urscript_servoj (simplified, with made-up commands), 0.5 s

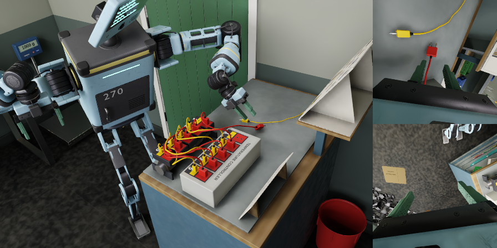R joints 138 77 -80 124 -63 115 -126, 321 -367 311, 0 0 -100, 0 100 0, 110. L joints 121 71 -115 125 41 -77 2, 495 406 99, 55 35 -75, 69 31 65, 43. Torso joints 450. Base. Camera 1362 -341 936, -71 36 -60, 52 85 -11
right: servoj([2.4016, 1.3525, -1.3959, 2.1729, -1.1043, 2.0075, -2.2060])
right: rq_move(0)
left: servoj([2.1193, 1.2366, -2.0119, 2.1889, 0.7194, -1.3456, 0.0267])
left: rq_move(156)
set_torso([0.450])
set_base([0.000, 0.000, 0.0000])

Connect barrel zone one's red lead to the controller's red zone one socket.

right: servoj([2.4021, 1.3523, -1.3954, 2.1733, -1.1039, 2.0085, -2.2051])
left: servoj([2.0669, 1.2640, -2.0303, 2.1577, 0.6582, -1.2801, 0.0299])
set_base([0.000, 0.000, 0.0001])
